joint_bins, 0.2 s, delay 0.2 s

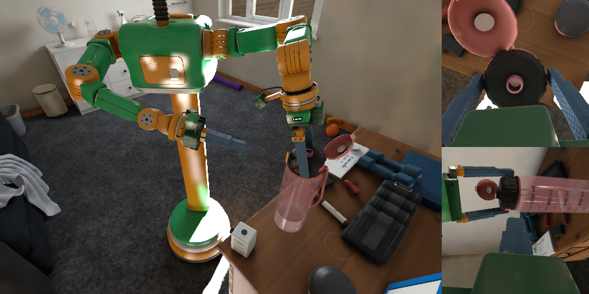R joints 82 -1 -107 75 -125 -7 -61, 380 250 258, 14 97 -22, -3 -22 -98, 0. L joints 121 61 -121 80 -93 88 -95, 407 402 248, 10 29 -95, 94 -34 0, 80. Torso joints 891. Camera 793 243 585, -78 -8 -63, -8 100 -2

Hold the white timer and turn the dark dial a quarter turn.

125 133 132 133 127 131 124 0 130 128 129 129 128 130 128 255 128
